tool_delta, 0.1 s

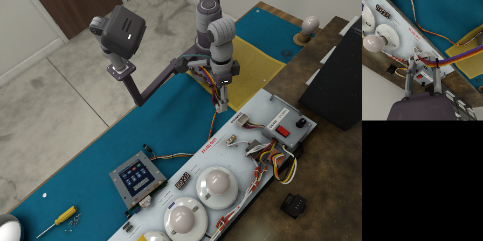R 48 465 288, 3 99 -16, -21 16 97, 31. Camera 1575, -10 89 45, 99 12 0

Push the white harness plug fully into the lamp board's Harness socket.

R457485474505496534489
